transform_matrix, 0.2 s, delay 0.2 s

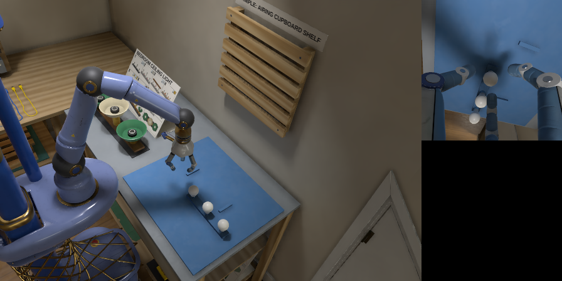R 441 -171 178, -1 1 -100, 99 -15 -1, 56, tips 0 -36 147, 31 18 147, -31 18 147. Base. Camera -50 -908 1200, 46 54 -70, 81 -58 8
matrix: 0.154 0.988 -0.007 0.441 0.988 -0.154 0.005 -0.171 0.004 -0.007 -1.000 0.178; gripper: 0.056; thumb: 0.000 -0.036 0.147; index: 0.031 0.018 0.147; middle: -0.031 0.018 0.147
base: 0.000 0.000 0.000

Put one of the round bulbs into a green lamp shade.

matrix: -0.497 0.868 -0.002 0.457 0.868 0.497 -0.001 -0.277 0.000 -0.002 -1.000 0.167; thumb: 0.000 -0.036 0.146; index: 0.032 0.018 0.147
